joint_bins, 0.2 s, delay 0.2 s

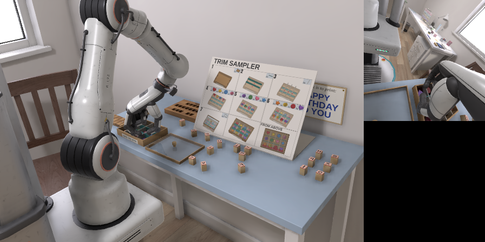R joints -18 19 112 8 88 -164, 404 227 30, -3 2 -100, -75 67 4, 8, tips 25 45 155, 25 84 157, 9 64 90, -14 60 80, -31 59 73. Torso joints 418. Base. Camera -289 -693 623, 63 64 -43, 68 -73 -8

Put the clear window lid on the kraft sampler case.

132 123 129 127 131 130 29 128 129 128 128 128 128 128 128 132 128 128 128 129 126 132 128 128 128 128
